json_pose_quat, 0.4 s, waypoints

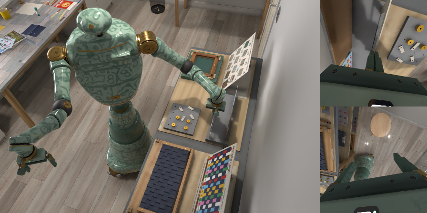R 576 -360 403, 0 1 -100, 0 -100 -1, 110. L 296 583 157, -10 6 -99, -50 -87 0, 1. Base. Camera 1223 138 1510, -61 7 -79, 19 98 -6
{"right": {"position": [0.576, -0.360, 0.403], "rotation": [0.004, -1.000, -0.001, 0.002], "gripper": 0.110}, "left": {"position": [0.296, 0.583, 0.157], "rotation": [0.014, -0.965, 0.256, 0.056], "gripper": 0.001}, "base": [0.000, 0.000, 0.000]}

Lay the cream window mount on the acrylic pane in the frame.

{"left": {"position": [0.281, 0.586, 0.211], "rotation": [0.018, -0.965, 0.256, 0.054], "gripper": 0.000}}
